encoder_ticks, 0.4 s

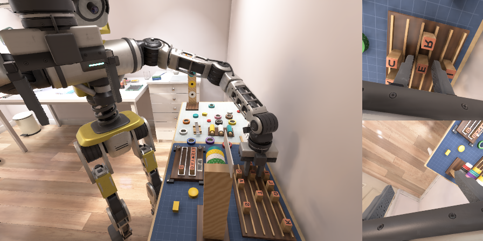R joints 123 34 -95 102 -60 98 -112, 387 -115 410, 0 0 -100, 0 100 0, 110. L joints 67 42 -86 65 79 -73 -21, 526 307 43, 1 0 -100, 72 70 0, 34. Torso joints 475. Base. Camera 708 -143 526, -69 52 -51, 63 78 -5
3450,2436,969,3203,1363,3164,778,110,2814,2521,1071,2793,2946,1221,1811,34,475,0,0,2048

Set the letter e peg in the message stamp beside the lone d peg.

3450,2436,969,3203,1363,3164,778,110,2814,2521,1071,2793,2945,1221,1812,0,475,0,0,2048
